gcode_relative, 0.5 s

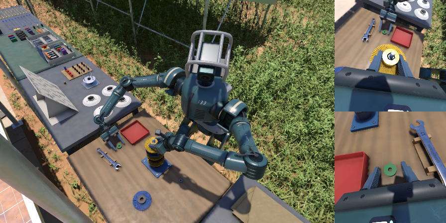R 505 -269 796, -6 76 -65, 100 8 1, 57. L 409 -5 1002, 14 -76 -63, -98 -18 1, 40. Base. Camera 748 479 1836, -47 -52 -72, -73 69 -2

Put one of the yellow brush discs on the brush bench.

T1 G91 G1 X0.0 Y0.0 Z0.0 A0.0 B0.0 C0.0 S57.5
T2 G91 G1 X-0.2 Y1.1 Z11.0 A0.0 B0.0 C0.0 S30.3
